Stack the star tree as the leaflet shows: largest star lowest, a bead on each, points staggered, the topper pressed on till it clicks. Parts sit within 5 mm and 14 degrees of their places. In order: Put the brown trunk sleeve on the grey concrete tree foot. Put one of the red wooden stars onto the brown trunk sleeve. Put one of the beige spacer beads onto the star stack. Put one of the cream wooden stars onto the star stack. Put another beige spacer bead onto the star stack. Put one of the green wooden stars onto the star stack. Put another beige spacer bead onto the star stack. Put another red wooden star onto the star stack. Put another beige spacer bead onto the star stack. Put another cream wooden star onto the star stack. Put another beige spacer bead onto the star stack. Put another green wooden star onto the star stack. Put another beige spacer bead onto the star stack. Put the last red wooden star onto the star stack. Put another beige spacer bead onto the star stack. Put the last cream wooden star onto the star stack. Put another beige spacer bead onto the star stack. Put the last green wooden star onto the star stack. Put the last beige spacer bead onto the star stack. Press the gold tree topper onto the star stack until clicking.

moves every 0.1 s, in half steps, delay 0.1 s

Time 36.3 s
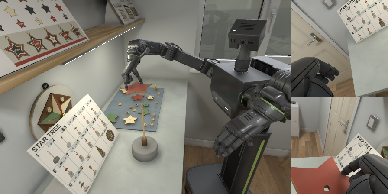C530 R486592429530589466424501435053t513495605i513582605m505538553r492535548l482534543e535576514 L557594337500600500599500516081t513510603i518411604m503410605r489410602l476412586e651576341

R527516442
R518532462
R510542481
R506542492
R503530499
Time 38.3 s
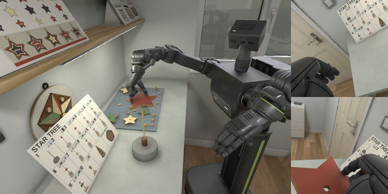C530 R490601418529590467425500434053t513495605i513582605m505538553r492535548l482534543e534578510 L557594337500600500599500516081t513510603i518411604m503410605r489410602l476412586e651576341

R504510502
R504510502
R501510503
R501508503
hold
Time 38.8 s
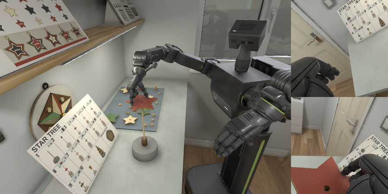C530 R490603418526592471425500434053t513495605i513582605m505538553r492535548l482534543e534577510 L558594337500600500599500516081t513510603i518411604m503410605r489410602l476412586e651576341

hold
hold
R503506504
R503518504
R503538504
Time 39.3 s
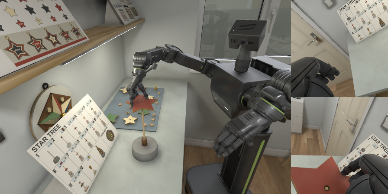C530 R490605418526592471425500434053t513495605i513582605m505538553r492535548l482534543e534578510 L558594337500600500599500516081t513510603i518411604m503410605r489410602l476412586e651576341

R501558503
R501584503
R503604504e487538511
R504620502
R504628502
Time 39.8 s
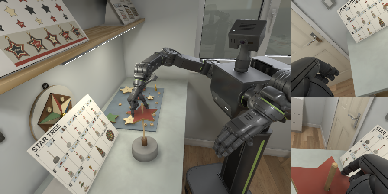C530 R490621418526592471425500434053t513495605i513582605m505538553r492535548l482534543e532583512 L558594337500600500599500516081t513510603i518411604m503410605r489410602l476412586e651576341

R504630502
R503624504
R503608504
R503590504
R504568502
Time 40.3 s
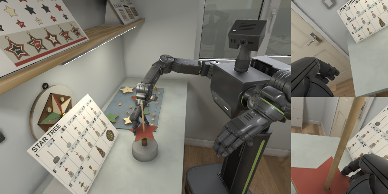C530 R490647418526592471425500434053t513495605i513582605m505538553r492535548l482534543e529595513 L557594337500600500599500516081t513510603i518411604m503410605r489410602l476412586e651576341

R504548502e498518492
R503528504
hold
hold
hold
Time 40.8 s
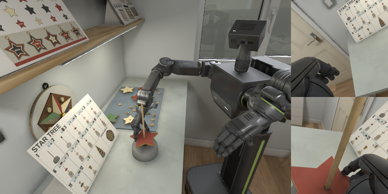C530 R490655418526592471425500434053t513495605i513582605m505538552r492535548l482534543e529599512 L558594337500600500599500516081t513510603i518411604m503410605r489410602l476412586e651576341

hold
R502498501t501509501i500492501
Rt499500500i500499500
Rt500499500i500501500
Rt500499500i500501500
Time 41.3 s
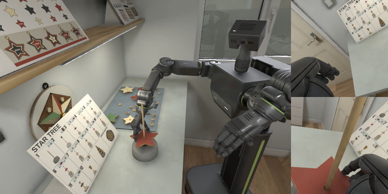C530 R490655418526592471425500434056t513493604i513584605m505538553r492535548l482534543e529599512 L558594337500600500599500516081t513510603i518411604m503410605r489410602l476412586e651576341

R501492503t500499500i500502500
R501484503t500498500i500502500
R501474503t500497499i500504499m500499504r500499502l500499503
R503468504m500498506r500498503
R503474504m500498506r500499505l501498503
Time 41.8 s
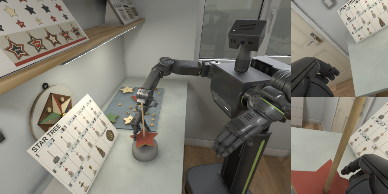C530 R490653418526592471425500434060t513490603i513588604m505537555r492534549l482533545e529598512 L558594337500600500599500516081t513510603i518411604m503410605r489410602l476412586e651576341

Rm500500505l501500504
Rm500501504r500499503
Rr500500502
Rr500500502l500500501
hold
R501498512t500510501i500495501l500500501
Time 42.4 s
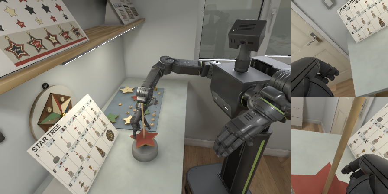C530 R490650418526592471425500434061t513490603i513589604m505537562r492533555l482533549e529596513 L557594337500600500599500516081t513510603i518411604m503410605r489410602l476412586e651576341

R496498529t500516501i500489501
R491498552t500515501i500489501
R483500575498502499500t500513500i500488500
R478502597498510499500t499513500i499487500
R474506616496520498500t500506500i500487500
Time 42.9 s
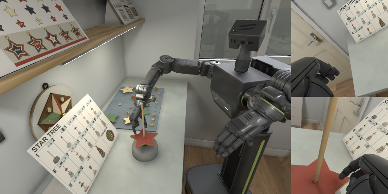C530 R488650427525592470424500435034t513509604i513573605m505537562r492533555l482533550e529597519 L558594337500600500599500516081t513510603i518411604m503410605r489410602l476412586e651576341

R472512628495530497500t500504500i500495500e525494593
R471516634495536497500i500495500e533490595
R470520636495538497500t500502500e536494590
R470522636493540496500t500501500e541500588
R471524634493540496500t500507499i501493499m500500499r500500499l500500499
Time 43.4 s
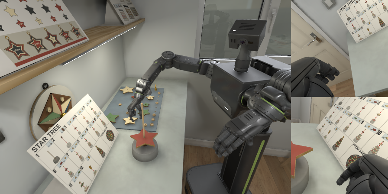C530 R481653453519590461411499454022t513515605i513562605m505537562r492533555l482533550e535596539 L558594337500600500599500516081t513510603i518411604m503410605r489410602l476412586e651576341

R473526635493540496500t500502500i500498500m500500501r500501500l500499500
R473526635493540496500i500501500m500500501
R471524634493540496500t500498500r500500501
R471524630495536497500i500502500
R474520617496530498500t500499500l500501500e537514545
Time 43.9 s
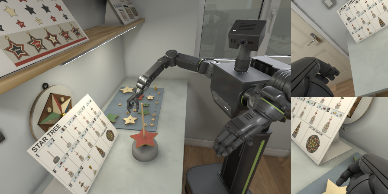C530 R474659482508587452402499482019t513517604i513561605m505537563r492534555l482532550e545599555 L558594337500600500599500516081t513510603i518411604m503410605r489410602l476412586e651576341

R478518601498520499500e529512534
R482514584e520508522
R489510560e513508514
R494504533e509510509
Re504506505
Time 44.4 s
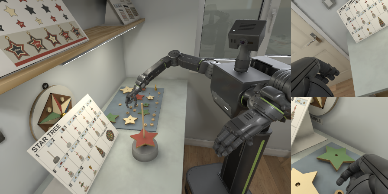C530 R469662501503587450400500494021t513516604i513562605m505537563r492534556l482533550e551602563 L558594337500600500599500516081t513510603i518411604m503410605r489410602l476412586e651576341

hold
R502500501
hold
R500500500
R491508500
R483518498
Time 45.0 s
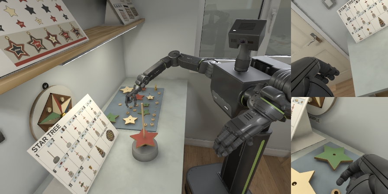C530 R469662501503587450400500494021t513516604i513562605m505537563r492534556l482533550e551602563 L558594337500600500599500516081t513510603i518411604m503410605r489410602l476412586e651576341

R474530497
R467536498
R471542498
R479544500
R491540500
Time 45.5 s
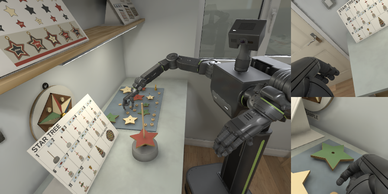C530 R463669500504587450400500493021t513516604i513562605m505537563r492534556l482533550e547607559 L557594337500600500599500516081t513510603i518411604m503410605r489410602l476412586e651576341

R497532501
R500518500
R502508501
R502502501
hold
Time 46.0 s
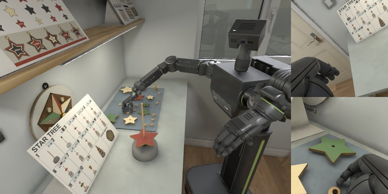C530 R462675500503587450400500493021t513516604i513562605m505537563r492534556l482533550e545610557 L558594337500600500599500516081t513510603i518411604m503410605r489410602l476412586e651576341

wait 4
R501498498
hold
hold
hold
Rt500503500i500498500
Rt500505500i500496500
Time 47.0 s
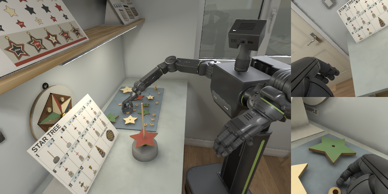C530 R462675500503587450400500494021t513517604i513562605m505537563r492534556l482533550e545610557 L557594337500600500599500516081t513510603i518411604m503410605r489410602l476412586e651576341

R504498502
Rt500504500i500496500
Rt500504500i500496500
Ri500496500
Rt500504500i500496500
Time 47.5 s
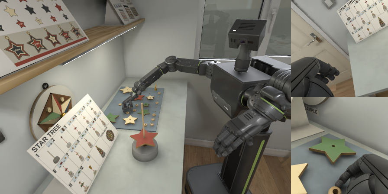C530 R462675500503587450400500494011t513523604i513556605m505537563r492534556l482533550e545610557 L558594337500600500599500516081t513510603i518411604m503410605r489410602l476412586e651576341

Ri500496500
Rt500502499i500497499
Rt500507498i501493498m500500498r500500498l501500498
Rt501511496i502489496m500500497
Rt501511497r500500497l501500498
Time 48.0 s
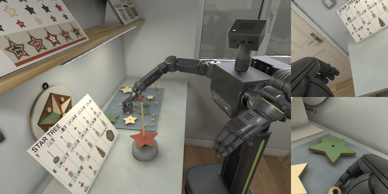C530 R462675500503587450400500494008t513525604i513554605m505537561r492534554l482533549e545610557 L557594337500600500599500516081t513510603i518411604m503410605r489410602l476412586e651576341

Rt501511497m500500497l500500498
Ri501490497r500500498l500500498
Rm500500497r500500498l500500498
R503486499r500500498l500500498
R503470499
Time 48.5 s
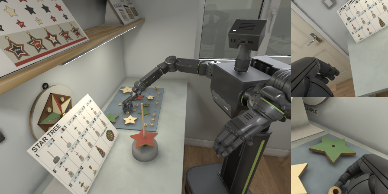C530 R462675500503587450400500494008t513525604i513553605m506537557r492534551l482533546e545610557 L558594337500600500599500516081t513510603i518411604m503410605r489410602l476412586e651576341

R504448497m500500498r500500498l500501498
R506432494e506462506
R511414479500498500500
R515404463500494500500m500500498r500501498l500501499
R523400440500490500500
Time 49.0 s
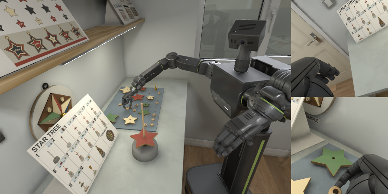C530 R463660497504587450400500493008t513525604i513553605m506537555r492534549l482534544e547602558 L558594337500600500599500516081t513510603i518411604m503410605r489410602l476412586e651576341

R530404423500486500500
R535406410498484499500
R535408405498482499500t502511497m500501499r499501499
R536410403498482499500e484454466
R536410403500482500500
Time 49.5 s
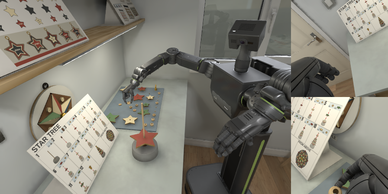C530 R469642481509587451401500483008t513525604i513553605m506538553r492535547l482535543e546595556 L558594337500600500599500516081t513510603i518411604m503410605r489410602l476412586e651576341

R538410404500482500500
R538410404500482500500
R535408405500482500500
R535410405500482500500
R535408405500482500500
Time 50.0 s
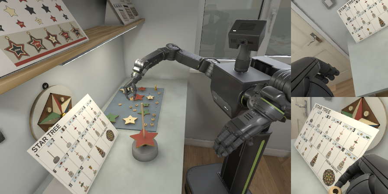C530 R476623460515587453405500470008t513525604i513553605m506538553r491535547l482535543e542585547 L558594337500600500599500516081t513510603i518411604m503410605r489410602l476412586e651576341

R538410404498482499500e485458435
R538410404497482501500
R538410404497482501500
R538412404499482502500
R538418404500484500500
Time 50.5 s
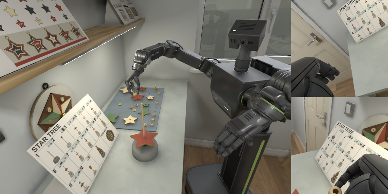C530 R484604439521587455409500458008t513525604i513553605m506538553r491535547l482535543e539577533 L558594337500600500599500516081t513510603i518411604m503410605r489410602l476412586e651576341

R535430410500488500500
R534444416498492499500
R530468427
R527490437497498501500e502484449
R520514454
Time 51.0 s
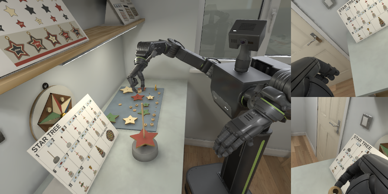C530 R491592419525586456413501451008t513525604i513553605m506538553r491535547l482535543e538570515 L558594337500600500599500516081t513510603i518411604m503410605r489410602l476412586e651576341

R514532469
R508542486
R505540496
R502526501
hold
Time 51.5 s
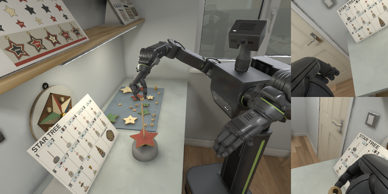C530 R493599415525586456413500451008t513525604i513553605m506538553r491535547l482535543e537571513 L557594337500600500599500516081t513510603i518411604m503410605r489410602l476412586e651576341

R504504502
hold
hold
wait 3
R502498505
hold
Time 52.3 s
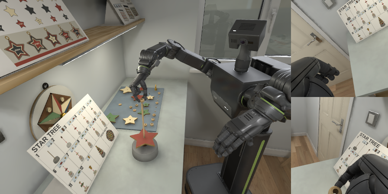C530 R493600415525586456413500451008t513525604i513553605m506538553r491535547l482535543e537572513 L558594337500600500599500516081t513510603i518411604m503410605r489410602l476412586e651576341

R502498505
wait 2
R501504503
R502508501
R502512501
R503512504
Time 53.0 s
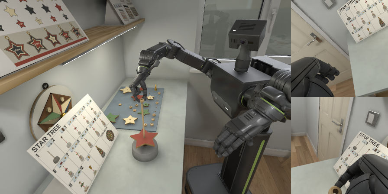C530 R493601415525586456413500451008t513525604i513553605m506538553r491535547l482535543e537572513 L558594337500600500599500516081t513510603i518411604m503410605r489410602l476412586e651576341

R503512504
R503514504
R503520504
R503530504
R501546503
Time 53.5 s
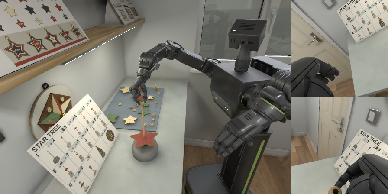C530 R493604415525586456413500451008t513525604i513553605m506538553r491535547l482535543e536573514 L558594337500600500599500516081t513510603i518411604m503410605r489410602l476412586e651576341

R501564503
R503584504
R503600504e488528501
R503614504
R503620504
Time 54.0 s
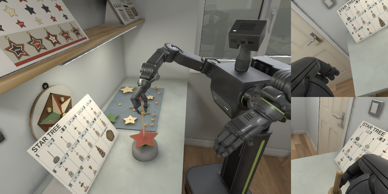C530 R492621415524586456413500451008t514525604i513553605m506538553r491535547l482535543e534579515 L558594337500600500599500516081t513510603i518411604m503410605r489410602l476412586e651576341

R503620504
R504614502
R503598504
R503582504
R503562504t500511497r500501500
